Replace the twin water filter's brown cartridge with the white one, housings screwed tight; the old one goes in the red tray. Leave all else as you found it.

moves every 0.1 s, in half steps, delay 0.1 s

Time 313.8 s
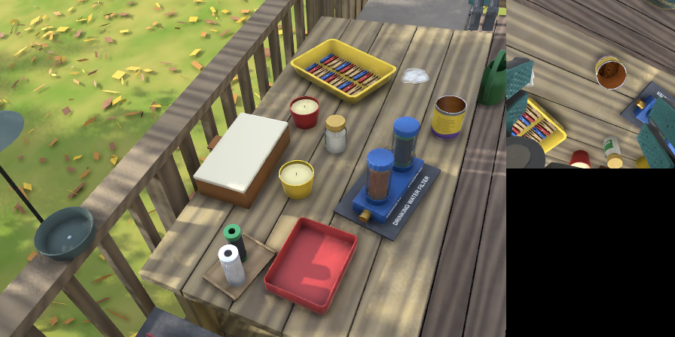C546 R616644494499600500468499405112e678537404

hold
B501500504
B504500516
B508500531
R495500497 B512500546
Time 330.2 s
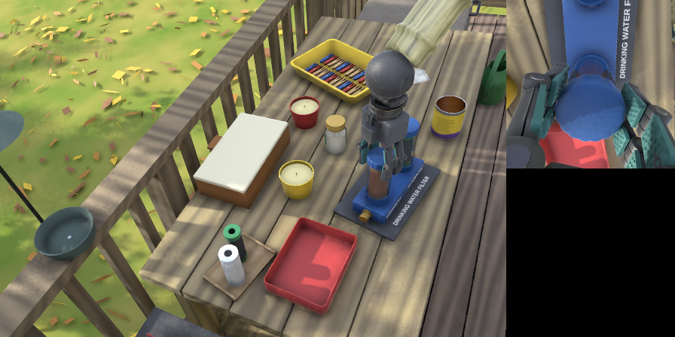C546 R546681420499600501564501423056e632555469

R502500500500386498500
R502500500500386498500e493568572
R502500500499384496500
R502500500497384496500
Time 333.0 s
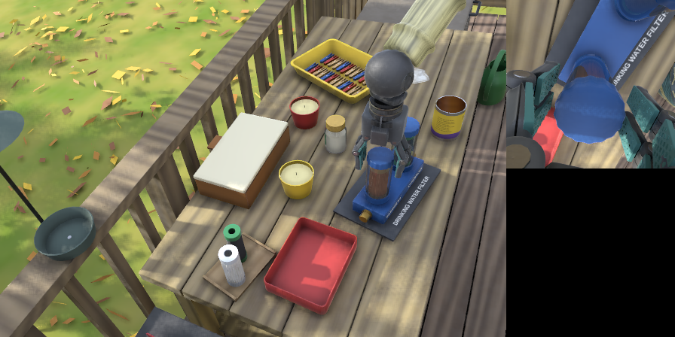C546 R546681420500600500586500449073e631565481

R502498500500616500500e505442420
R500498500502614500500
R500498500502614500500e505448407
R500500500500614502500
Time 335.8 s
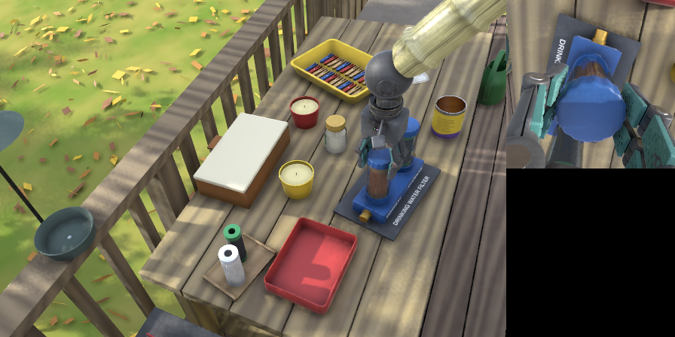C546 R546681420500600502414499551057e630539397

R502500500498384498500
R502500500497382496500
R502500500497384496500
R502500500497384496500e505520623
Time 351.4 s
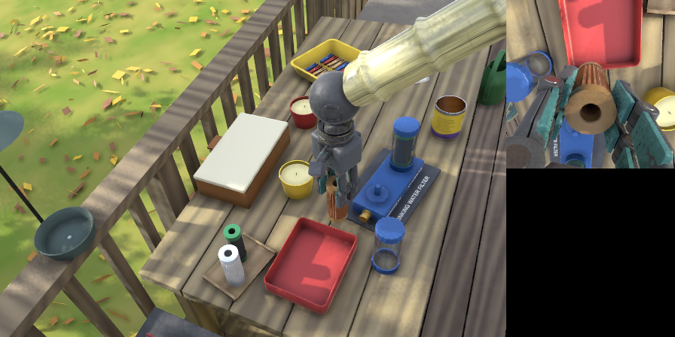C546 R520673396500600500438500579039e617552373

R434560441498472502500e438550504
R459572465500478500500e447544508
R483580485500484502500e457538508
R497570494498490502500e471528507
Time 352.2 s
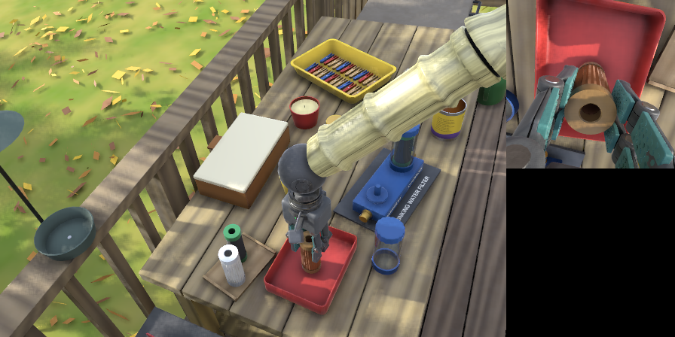C546 R504699381500600500420500560039e599568374

hold
R500502500
hold
R500502500500500500535
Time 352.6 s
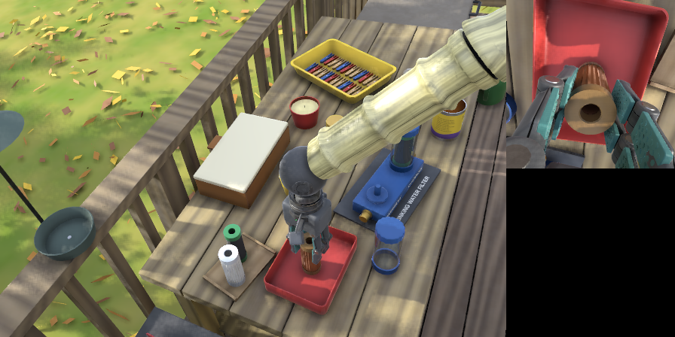C546 R504700381500600500420500560039e599569374

hold
hold
hold
hold
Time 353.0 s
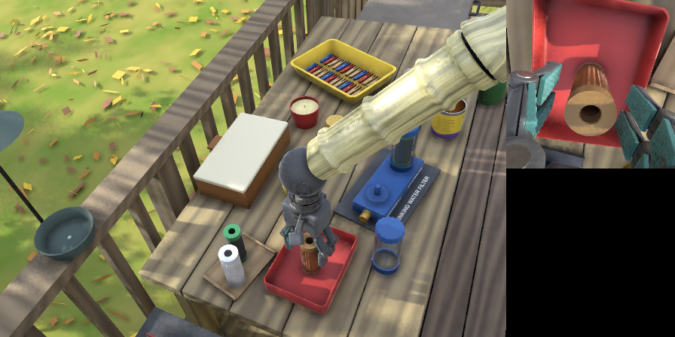C546 R503700382500600500420500560075e598569374

hold
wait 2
R500470500500496500500
R500440500500490500500
R491420498500482500500
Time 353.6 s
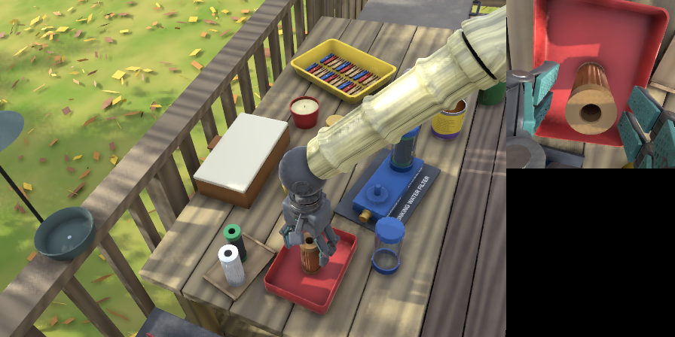C546 R504700382500600500420500560074e599568374

R475424497500478500500
R436438494500476500500
R402454490500476500500
R382470488500476500500
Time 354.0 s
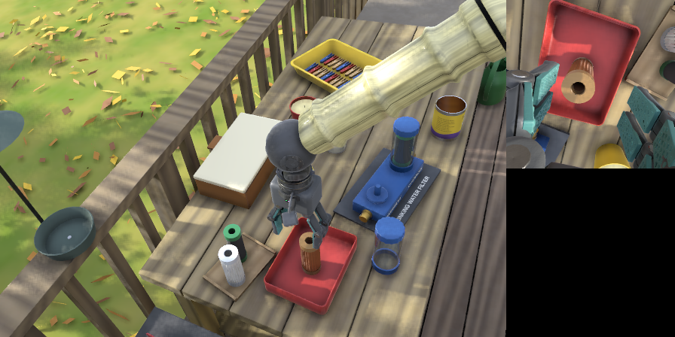C546 R497682381499600500411499546074e601564377

R375484487500474500500
R378500488500474500500
R388514488500476500500
R421530490500480502500
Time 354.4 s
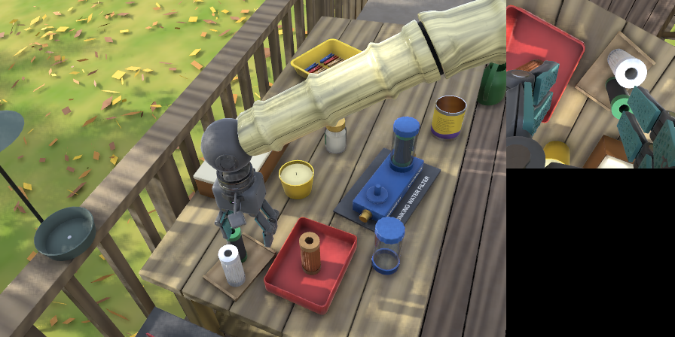C546 R472677379500600500404500529074e585582382

R456536494500486502500
R483522497
hold
hold
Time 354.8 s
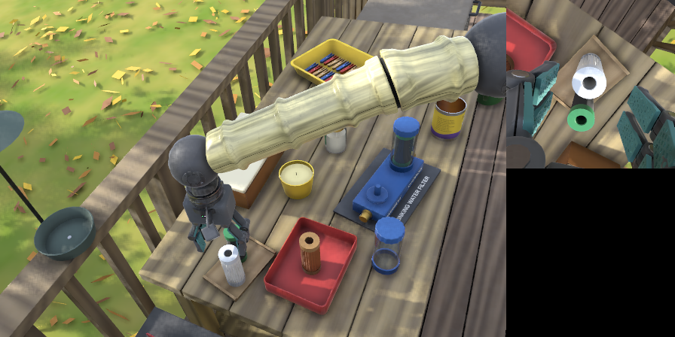C546 R460683378501600500402501519074e576597384

hold
R504520497500498502490
R507540497
R506554497500500500500
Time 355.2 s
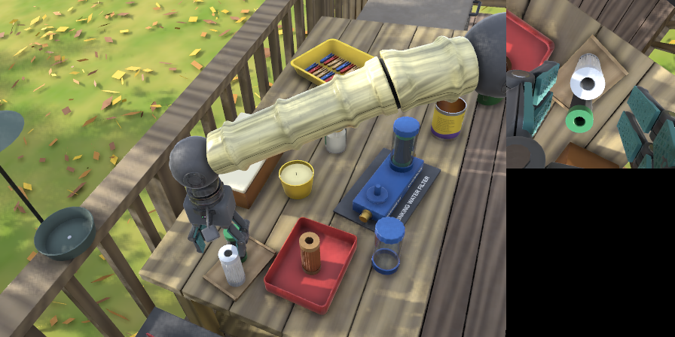C546 R460685377500600500402500518070e576596384

R502558500
R500552500
R502540500
R502520498
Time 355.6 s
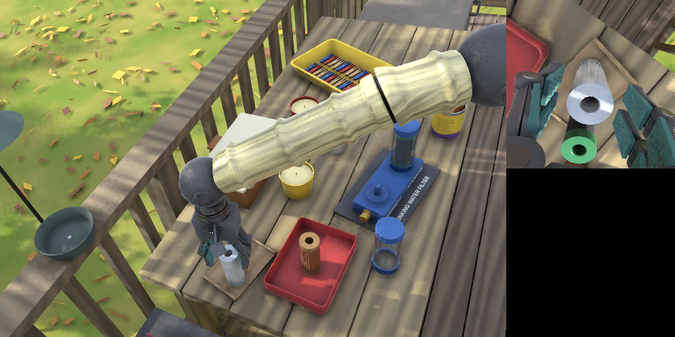C546 R461696377500600500402500518064e575600383

hold
hold
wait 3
R500498502
hold
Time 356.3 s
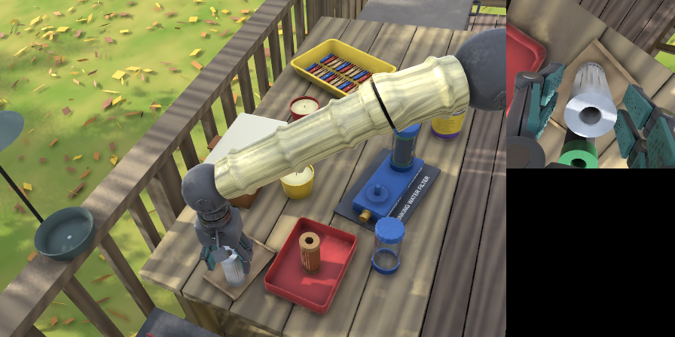C546 R461699377500600500402500518064e574601383

hold
hold
R502500500500500500460
R502500500500500500460
R500498500500500500460
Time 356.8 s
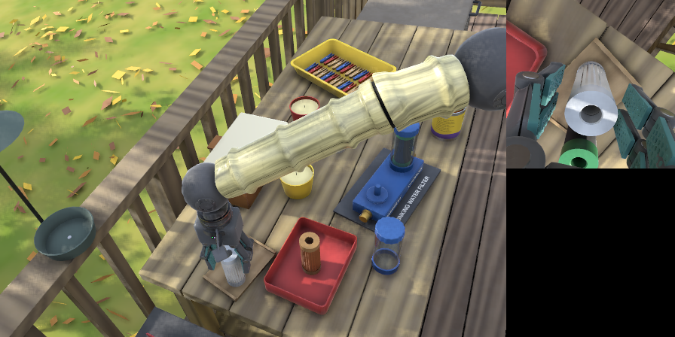C546 R461699377500600500402500518058e574601383

R500498500500500500460
R500500500500500500490
R500500500500500500490
R500498500500500500490
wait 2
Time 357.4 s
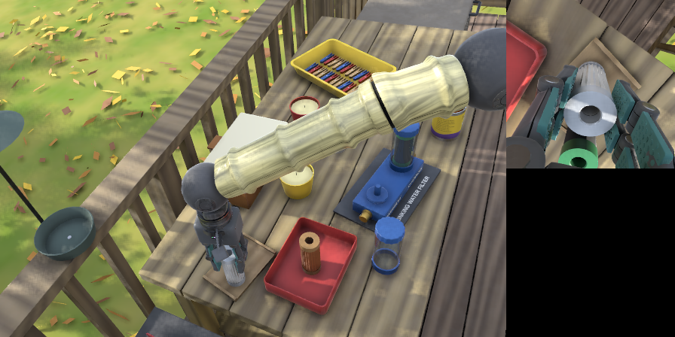C546 R461699377500600500402500518039e574601383

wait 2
R502474498500478500500
R502442498500452500500
R500408500500424500500
R500392500500404498500
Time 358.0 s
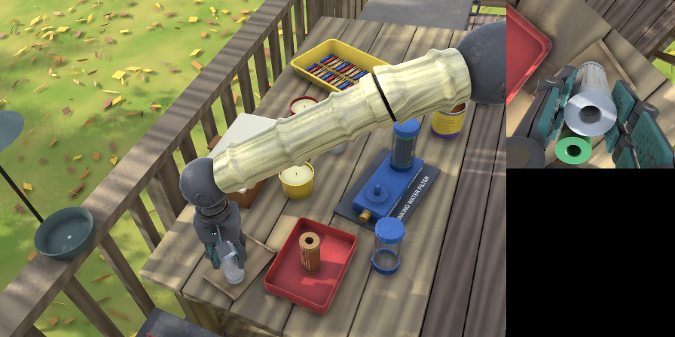C546 R461693377500600500400500501039e575598385

R500392500500396498500
R507402503500394498500e515462546
R529424515500392500500
R556444530500394500500
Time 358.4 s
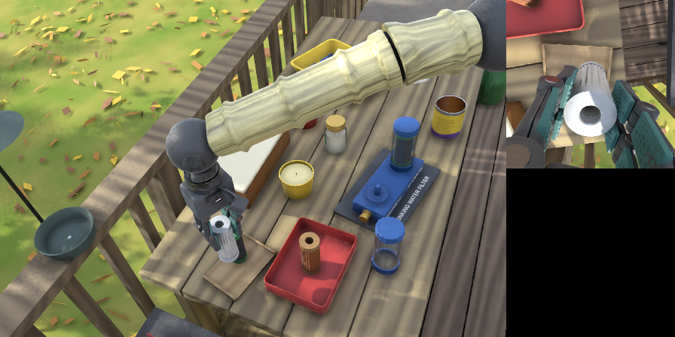C546 R462671377500600500426500432039e579590393

R583460541500394498500
R599472549500394498500
R606484554500392498500
R608490553500392498500e569438617
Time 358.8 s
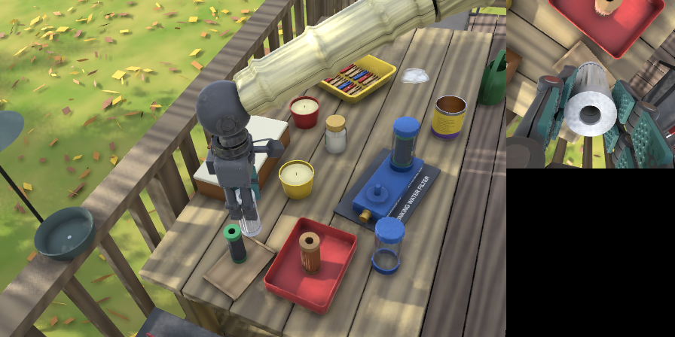C546 R478662386499600500496500400039e591570409

R608496553501392496500e566456624
R608500555501392496500e565468628
R608504555499392496500e565480630
R608506555500394498500e565494632
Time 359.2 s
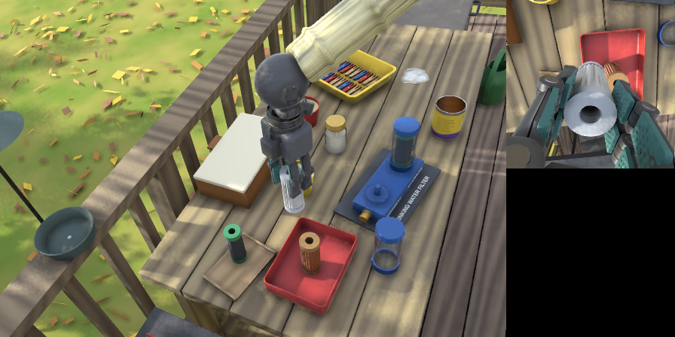C546 R501661397499600500570501428039e606559435

R608512555502394498500e563508633
R606516554502394498500
R606522554499392496500
R604528554499392496500
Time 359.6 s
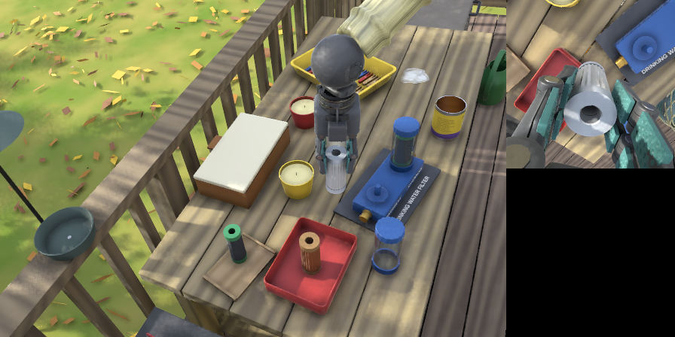C546 R524663408498600500600502500039e621559463

R595538551502394498500e551558621
R579544542502398498500e538566605
R549548525502416498500e514560573
R523544512502440498500
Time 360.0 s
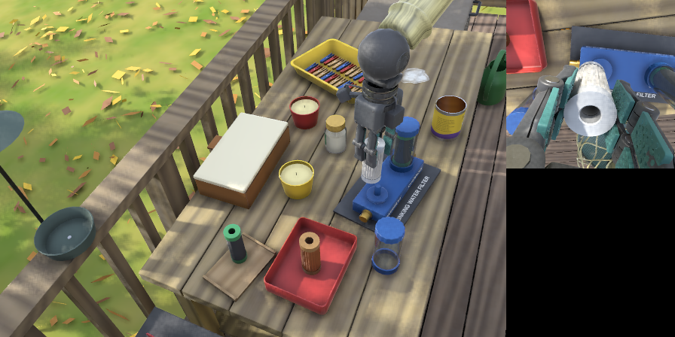C546 R542669418498600500576501565039e633571489

R507528503502468498500
hold
hold
hold
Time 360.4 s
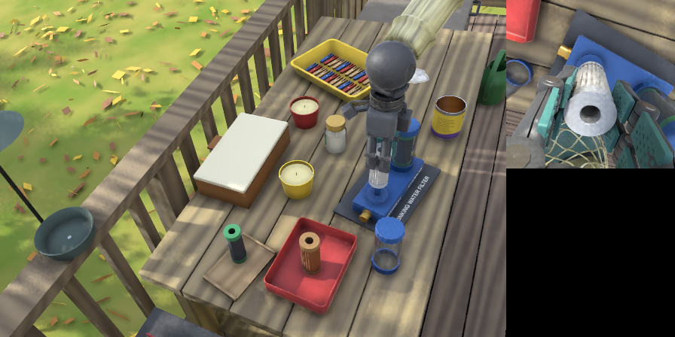C546 R547677420500600500547500588039e632576494

R500508498500500500500
R500516498
R500520498
R500520498
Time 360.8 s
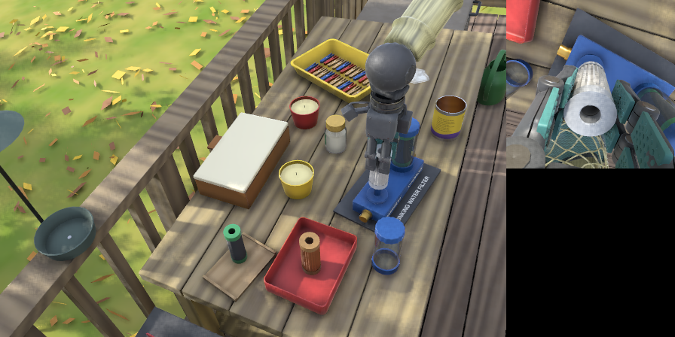C546 R547678420500600500547500588039e631577494

R500520498
R500520500
R500524500
R500534500
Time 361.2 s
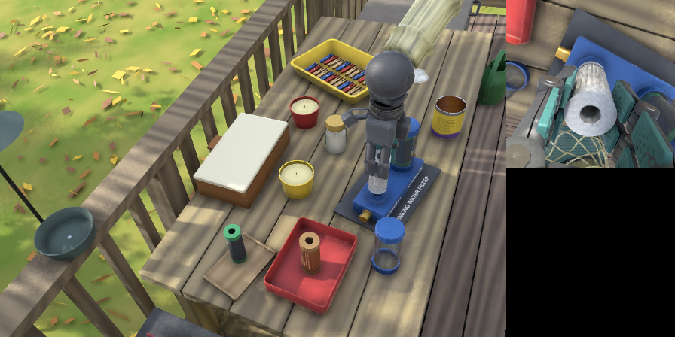C546 R547682420500600501547500588039e629577493

R498540502
R500540502
R500538500
R500536500
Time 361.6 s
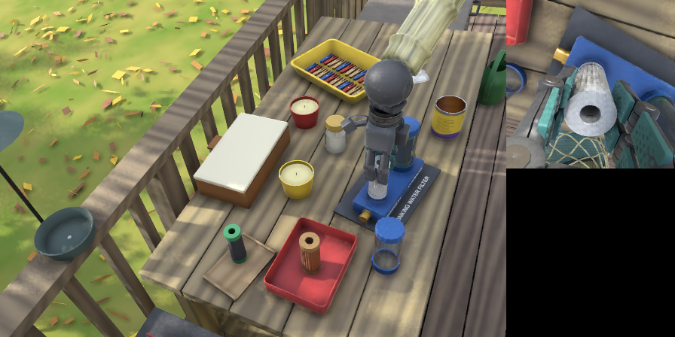C546 R547687420500600500547500588039e627578493

Re491516506
R500526500
hold
hold
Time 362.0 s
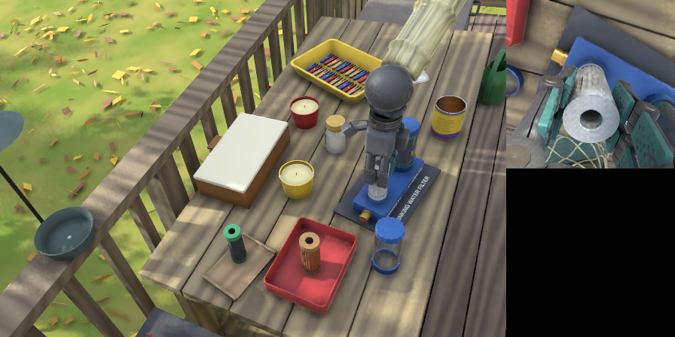C546 R547689420499600501546500589039e626580493

R500512500
R500508500498502498529
R500506500
hold
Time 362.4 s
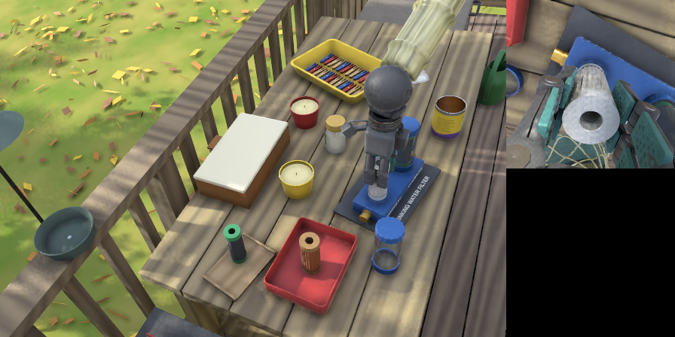C546 R546690420500600500547500588045e627580493

R502498500500500500500
hold
hold
hold
R500472500
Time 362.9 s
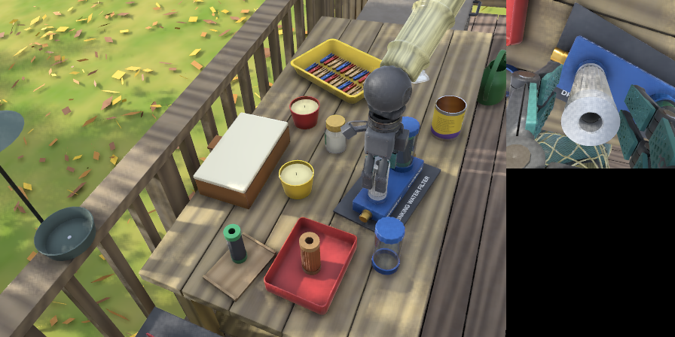C546 R547690420500600500547500588068e626580493

R500442498500500500517
R501424494
R499426484
R495440452
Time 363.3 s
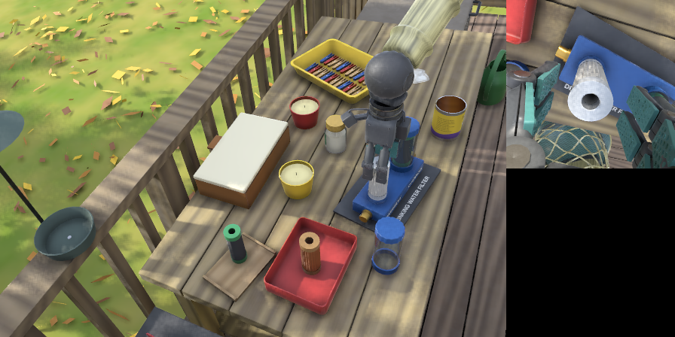C546 R547680420500600500547500588081e630577493

R495462420e472468446
R494486393e452468430
R494502383e444470417
R494516383e441476411
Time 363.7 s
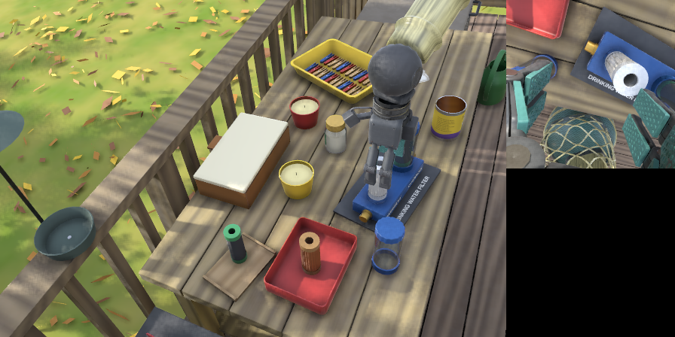C546 R546671405500600500547500588085e626570483

R494528393e444486419
R496536425e454498441
R499538460e469506467
R499524486e486506488
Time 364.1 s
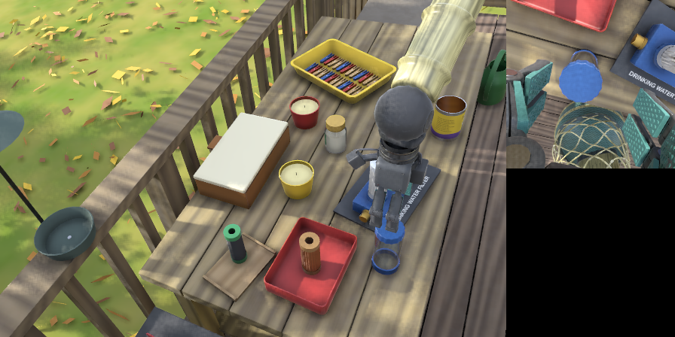C546 R544676383500600501547499588085e614566466

Re496504501
hold
R502500500
hold
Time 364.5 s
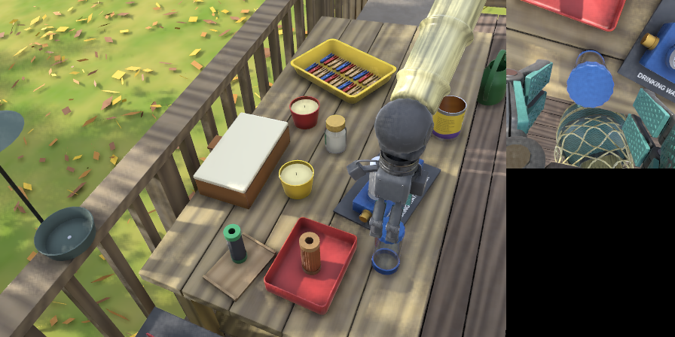C546 R544679381500600500547500588085e612567464

hold
R500518500500500500494
R500538498
R500552498
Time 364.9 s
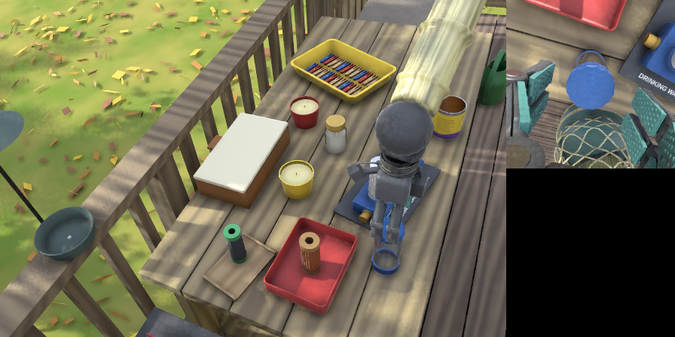C546 R544681381500600500547500588079e612567464

R502554500
R502546500
R500534498
R500518498
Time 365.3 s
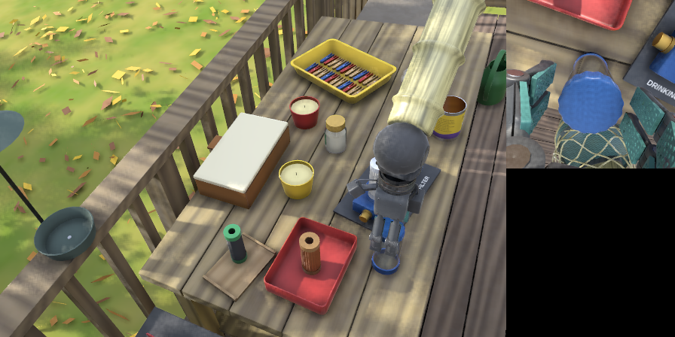C546 R544692381500600500547500588079e607570461

R500506500
hold
hold
R500498500500500500460
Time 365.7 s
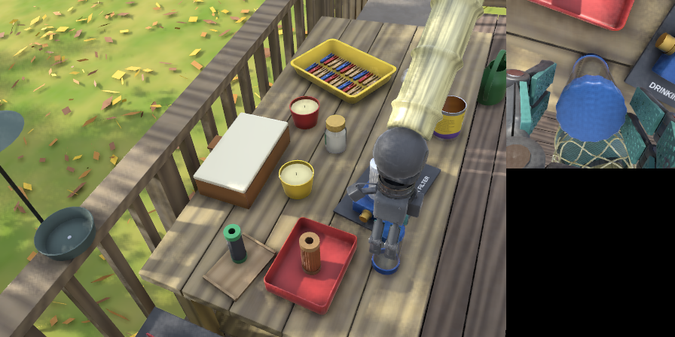C546 R544694381500600500547500588079e606571461

R500498500500500502460
R500500500500500502460
R502500498500500500460
R502500498500500500490
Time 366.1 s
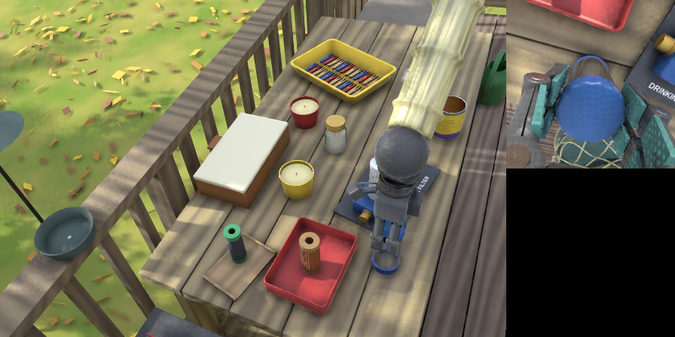C546 R544694381499600500547500588056e606570461

R500500500500500500490
R500500500500500500490
hold
hold
hold
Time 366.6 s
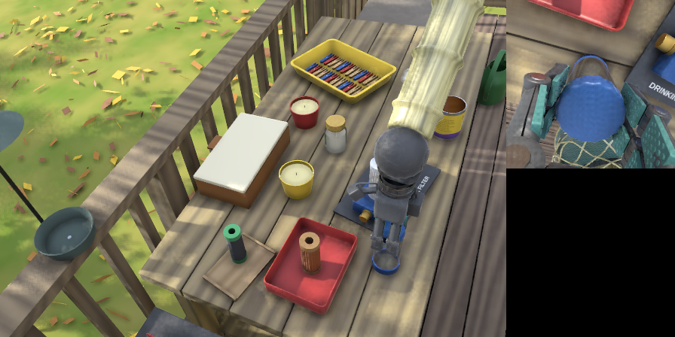C546 R544694381500600500547500588056e606571461

hold
R500470500500498500500e510498512
R500436500500494500500e524488522
R502400510500490500500e542480531
R502380520500488500500e552478539
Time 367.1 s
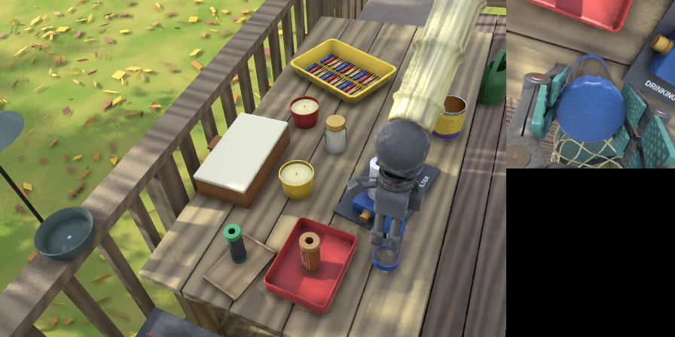C546 R544687381500600500545500589056e609569463

R501378540500488500500e559484552
R503386560502486500500e562492560
R505404582502486500500
R506420599502488498500
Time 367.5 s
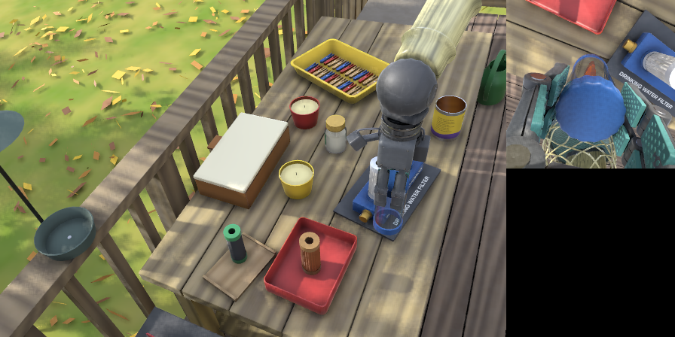C546 R545662390499600500536501593056e622566474

R506444611500488498500
R506466611500488500500
R506492588502490500500
R505508558504492499500e520530541
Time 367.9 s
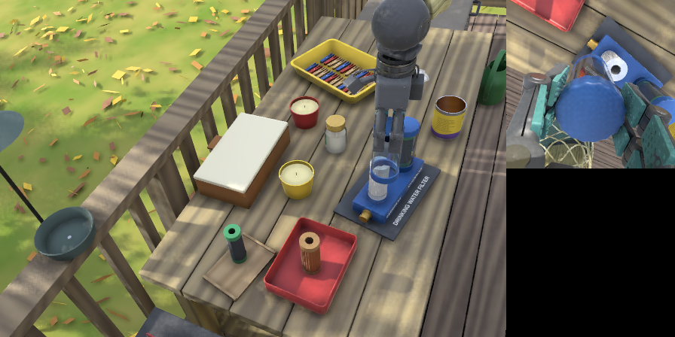C546 R546650412499600499527501596056e635571491

R501510528e506518521
Re501506506
R500498500500500500500
R500498498
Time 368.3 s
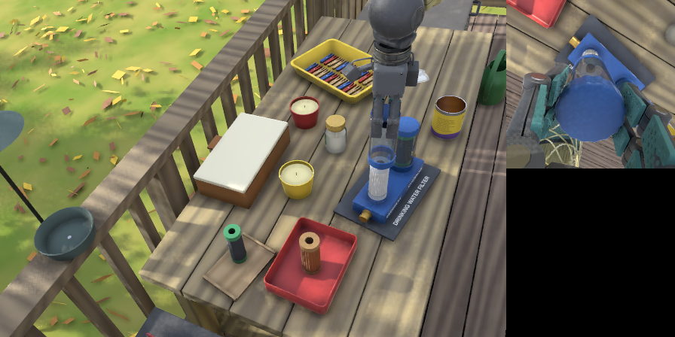C546 R547651420500600500524500597056e638575497

R500502500
R500518500
R498536500
R498556500
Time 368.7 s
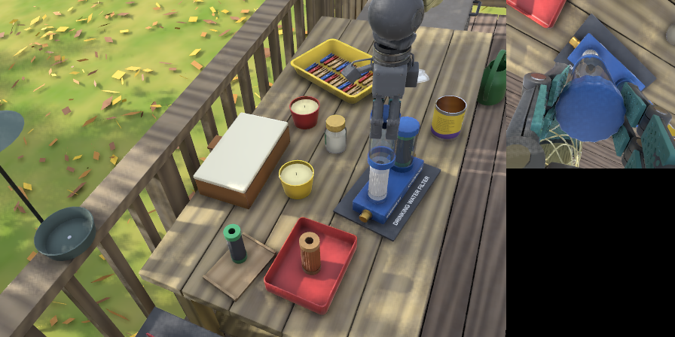C546 R547653420500600500524500597056e637576497

R500572498
R502582498
R502580500
R502570500e478522504
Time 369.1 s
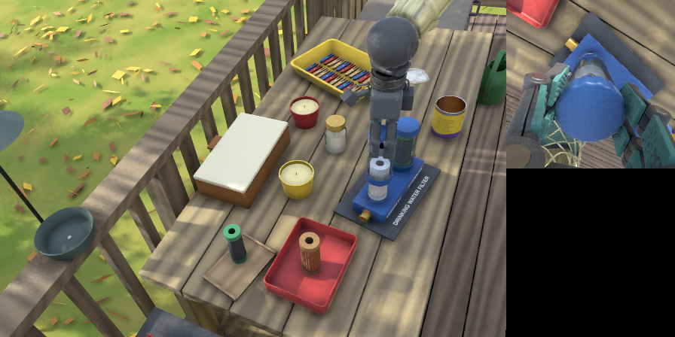C546 R546667420500600500524500597056e633579497

R500554500e481520506
R500536500
R502522498
R502508498
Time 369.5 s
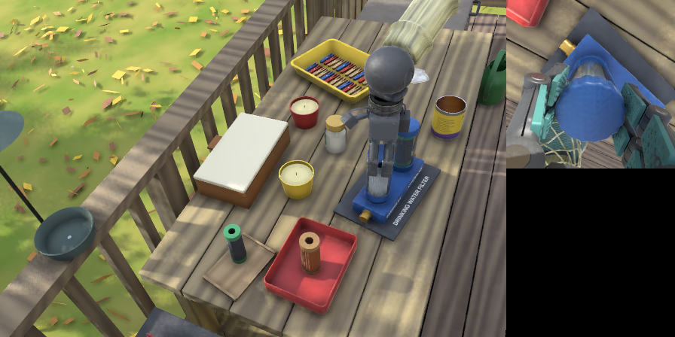C546 R546680420500600500524500597056e629583498

hold
hold
R502506500500544500500
R502506500500590500500
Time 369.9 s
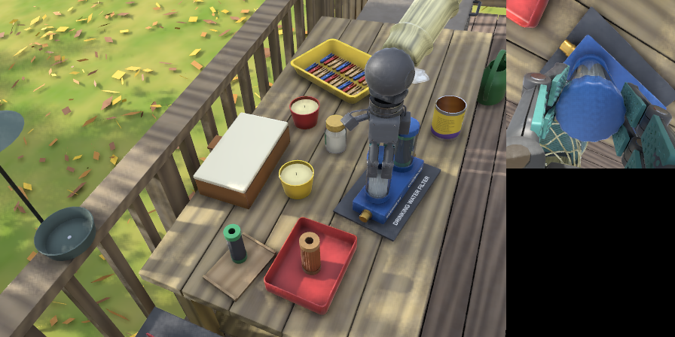C546 R546680420499600500528500596056e629583498

R502506498500610500500e505456462
R502506498500616500500
R502506498500618500500
R502506498500616500500e506444444
